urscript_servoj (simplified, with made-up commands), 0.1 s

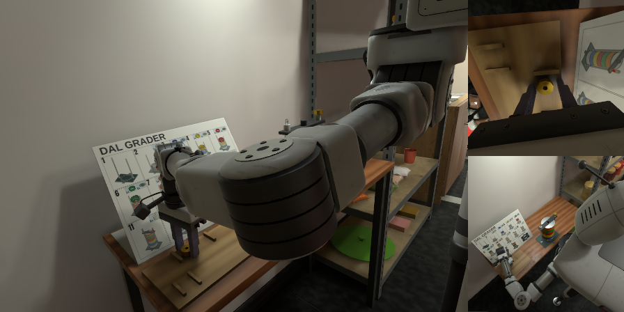R joints -88 83 101 113 -79 -83 61, 622 225 23, 0 1 -100, 100 3 0, 42. Torso joints 626. Base. Camera 175 540 407, 63 -72 -30, -77 -63 -9
servoj([-1.5289, 1.4564, 1.7633, 1.9787, -1.3823, -1.4451, 1.0690])
rq_move(157)
set_torso([0.626])
set_base([0.000, 0.000, 0.0000])

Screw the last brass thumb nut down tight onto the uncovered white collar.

rq_move(250)
